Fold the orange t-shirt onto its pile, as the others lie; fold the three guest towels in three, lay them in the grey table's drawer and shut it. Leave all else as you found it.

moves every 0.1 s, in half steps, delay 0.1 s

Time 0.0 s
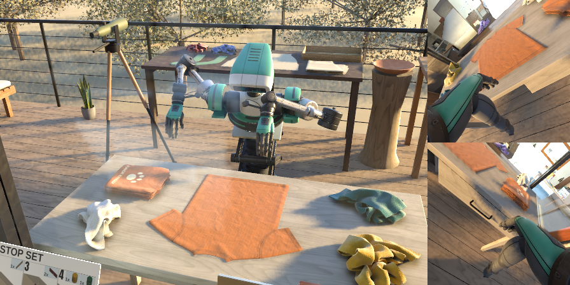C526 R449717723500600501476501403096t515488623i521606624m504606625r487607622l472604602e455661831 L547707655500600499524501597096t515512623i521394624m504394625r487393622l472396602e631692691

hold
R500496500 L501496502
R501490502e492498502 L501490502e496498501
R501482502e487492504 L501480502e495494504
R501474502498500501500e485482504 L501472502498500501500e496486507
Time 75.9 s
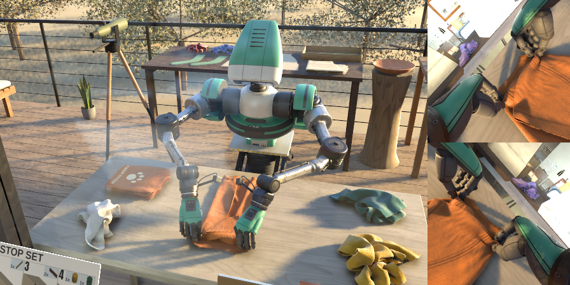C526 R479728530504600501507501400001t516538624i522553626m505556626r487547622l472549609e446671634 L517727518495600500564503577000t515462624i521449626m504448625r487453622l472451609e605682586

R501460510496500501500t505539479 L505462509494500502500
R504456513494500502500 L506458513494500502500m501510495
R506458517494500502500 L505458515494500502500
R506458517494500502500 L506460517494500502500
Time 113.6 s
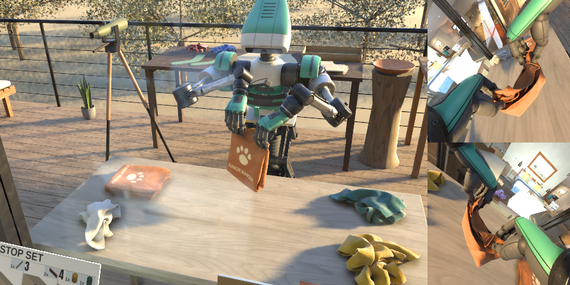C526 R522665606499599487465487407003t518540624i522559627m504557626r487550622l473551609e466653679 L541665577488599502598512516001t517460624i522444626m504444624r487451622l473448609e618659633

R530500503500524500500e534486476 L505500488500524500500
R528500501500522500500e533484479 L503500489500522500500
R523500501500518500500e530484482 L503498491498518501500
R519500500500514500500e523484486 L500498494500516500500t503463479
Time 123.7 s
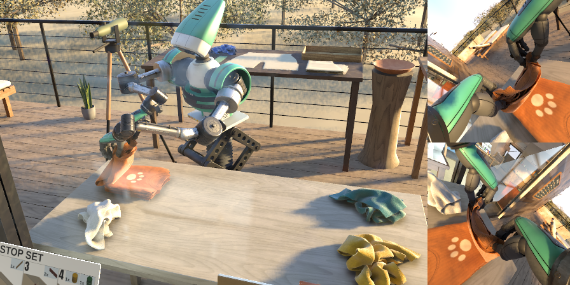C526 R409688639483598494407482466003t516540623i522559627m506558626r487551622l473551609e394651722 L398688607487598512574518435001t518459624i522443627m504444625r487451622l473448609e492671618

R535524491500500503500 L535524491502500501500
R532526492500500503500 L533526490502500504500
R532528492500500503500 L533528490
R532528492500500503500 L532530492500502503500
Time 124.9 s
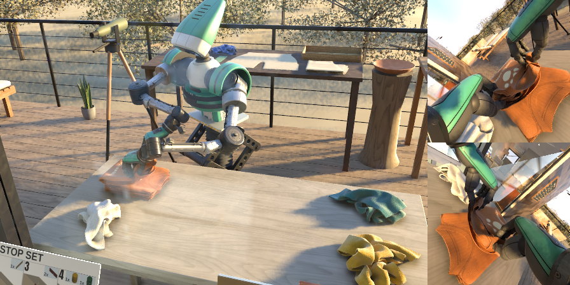C526 R428707634478597496409478466003t515540623i522559627m503558627r487551622l473551609e409661711 L417707602482597514573523435001t518459624i522443627m504444625r487451622l473448609e512681618

R518526496 L518526496
R514522495 L515522497
R512520497e515520497 L512520497
R511518499e514524498 L510518497
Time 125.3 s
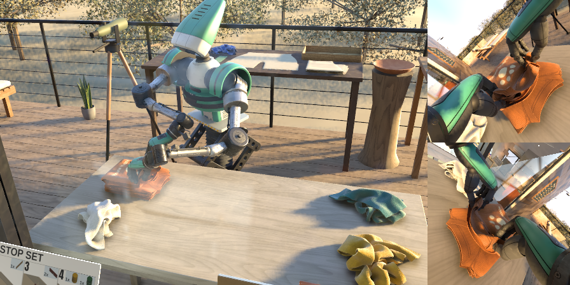C526 R431713633477597496409477466003t515540623i522559627m503558627r487551622l473551609e412664710 L421713601481597514573524435001t518459624i522443627m504444625r487451622l473448609e515683619

R508516499e511522499 L508516499
R506512499e508514499 L508512499500500500500
R504508498499500502500 L506508499
L503506500
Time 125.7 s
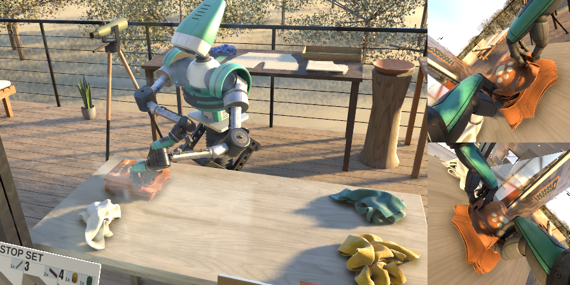C526 R433716633477597496409477466003t516540623i522559627m503558627r487551622l473551609e414667710 L422715600481597514572524435001t518459624i522443627m504444625r487451622l473448609e516684619

R502504501 L501506498500500500500
hold
hold
hold
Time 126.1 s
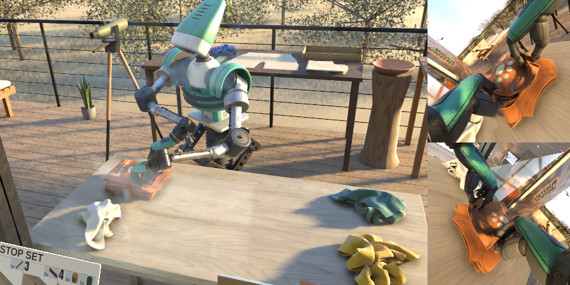C526 R433716633476597496409476466003t516540623i522559627m503558627r487551622l473551609e414667710 L423716600480597515572524435001t518459624i522443627m504444625r487451622l473448609e517684619

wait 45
Rt504534481i498476489m501487493r500499500l499501500 Lt502466481i498523489m500508496r500498500l499499500
R501500498t502516493i499490495m501498497r499509501l497511502 Lt500484492i499509495m500498499r500491501l498491502
Rt500489500i500510499m501512499r499522500l498519502 Lt498512500i500487500m500486501r499480501l498481502
Rt500475501i500517499m501517499r500525499l500526500 Lt497527501i500483499m500480501r500477501l500474500
Rt499471501i500520499m500517499r501518499 Lt497530501i500478499m500479501r501479499
Rt499479500m500512499r501510499l502510498 Lt499520501i500483499m500484500l502489498
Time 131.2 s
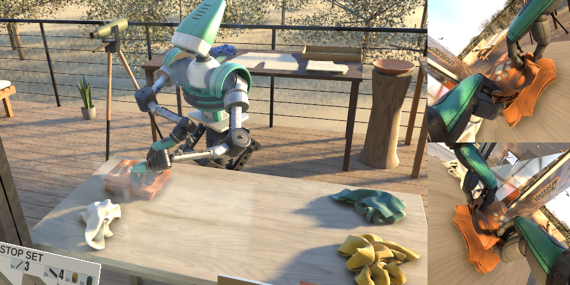C526 R433716633476597496409476466022t516531624i521568626m504568625r486570622l470569611e414667709 L423716600481597514572524435021t516468624i521433626m504431625r487433623l470430611e517684619

Rt500493500i500505500m500506500l501505499 Li500493500m500494500l501495499
Rt500500501 Lt500506500i500501500m500501500
Rt500502500i500499500 Lt500505500
Rt500502500i500499500 Lt500505500
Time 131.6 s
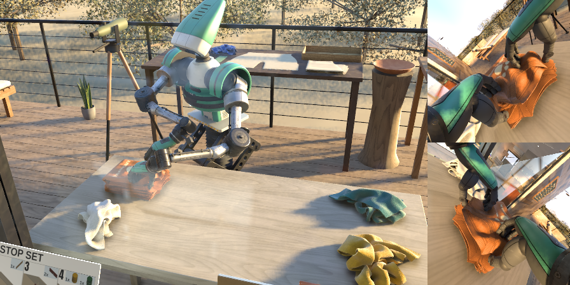C526 R433716633476597496409476466053t515512624i521580625m504580625r487580622l472581609e414667709 L423716600481597514572524435050t515484624i521419625m504418625r488421622l472418609e516684619

R502500501m500499500 L503500500t500506500
R503500500 L504500498
R504500498 L505500496
R507500498 L505502496
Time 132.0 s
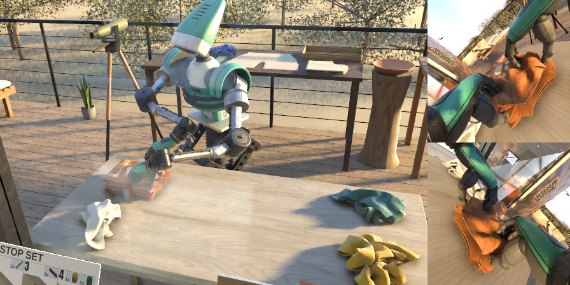C526 R434716633476597496409476466050t515514624i521579625m504579625r487580622l472581609e415668709 L423716600481597514572524435051t515486624i521421625m504420625r488421622l472418609e517684619

R508498499 L507500498t500504501
R508498499 L510500497
R508498499 L510500497
R510500497 L508500496
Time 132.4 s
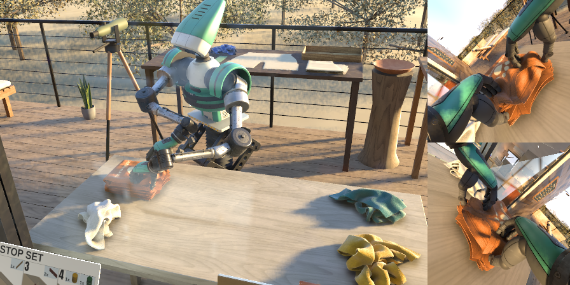C526 R436716632476597496409476466050t515514624i521579625m504579625r487580621l472581609e416668709 L425716599481597514572524435051t515486625i521421625m504420625r488421622l472418609e518683619

R510498497 L509500495
R511498499 L511500496t501503500
R512498497 L511500496
R512498497 L512498494
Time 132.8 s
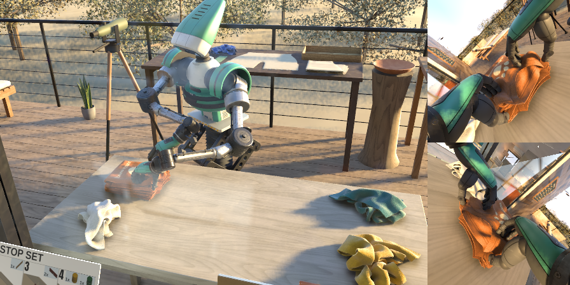C526 R438716632476597496409476466050t515514624i521579625m504579625r487580621l472581609e417668708 L427716598481597514572524435052t515487625i521421625m504420625r488421622l472418609e519683619

R512496497 L515496494t500501500
R515494497 L515494494t500498500i500501500m500501500r500503500l500503500
R518494496 L516492495t500492500i500503500m500502500r500505500l500506500
R521492496 L518492493t500488499i500506500m500503500
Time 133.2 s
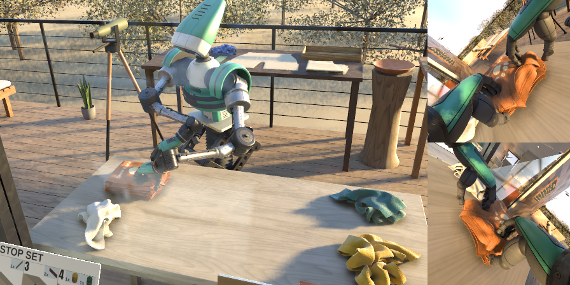C526 R441715631476597496409476466050t515514624i521579625m504579625r487580621l472581609e419668707 L430715597481597514572524435052t515488625i521421625m504421625r488422622l472420609e521683619

R521490496501498498500 L519490492t499499500i500499500m500499500r500497500l500497500
R520488497501492496500 L518488493500500497500m500499500
R517484498499488494500 L518484493498500493500
R517480498498484493500 L519480492496500492500
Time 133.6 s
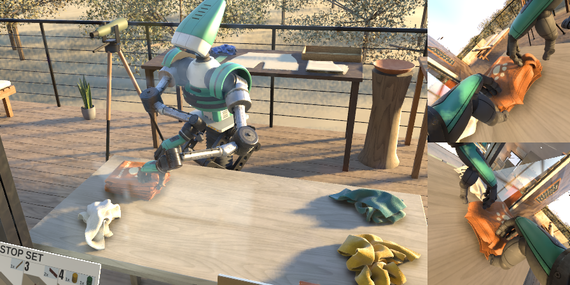C526 R445712630479598495410479462050t515514624i521579625m504579625r487580621l472581609e421667706 L434712595483598514573522435048t515484625i521421625m504421625r488421622l472419609e525681618

R517478498499484492500 L519478492498500493500t500501500
R514478498499486492500 L518476493498500493500
R512478497498488493500 L515476494498500493500
R511480499498490496500 L511480496499500494500
